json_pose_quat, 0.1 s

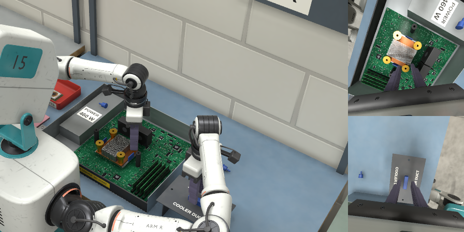R 378 -356 81, 0 0 -100, -100 -3 0, 35. L 457 -67 50, 0 -1 -100, 81 59 0, 34. Base. Camera -529 -819 1265, 64 40 -66, 58 -81 7
{"right": {"position": [0.378, -0.356, 0.081], "rotation": [0.001, 0.717, -0.697, 0.001], "gripper": 0.035}, "left": {"position": [0.457, -0.067, 0.050], "rotation": [0.002, 0.454, 0.891, -0.003], "gripper": 0.034}, "base": [0.000, 0.000, 0.000]}

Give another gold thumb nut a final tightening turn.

{"right": {"position": [0.378, -0.357, 0.081]}, "left": {"position": [0.457, -0.066, 0.062], "rotation": [0.002, 0.357, 0.934, -0.003]}}
